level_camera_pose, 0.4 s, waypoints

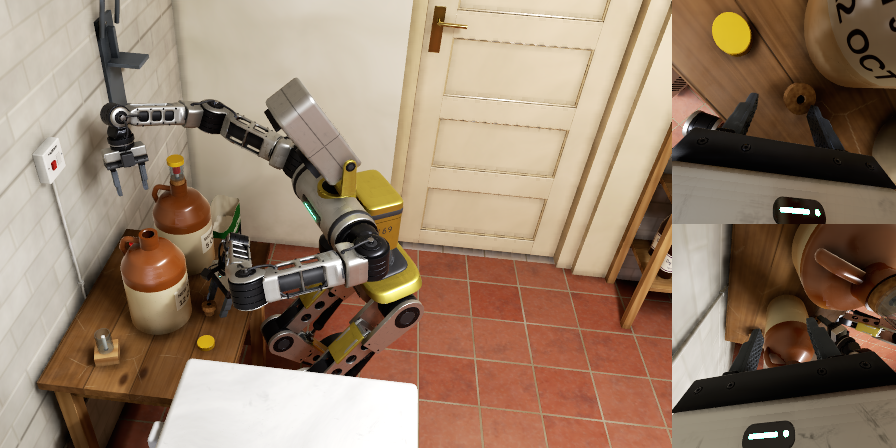R -517 1041 1439, 12 97 -21, 87 0 49, 60. L -277 1322 1274, -29 94 -18, -57 -2 82, 68. Base. Camera 1984, 3 62 78, 100 -5 0
R371760610512597479587500549060 L431830569471594482443498582068 B500500500

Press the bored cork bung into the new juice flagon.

L430828569472594480442500582068
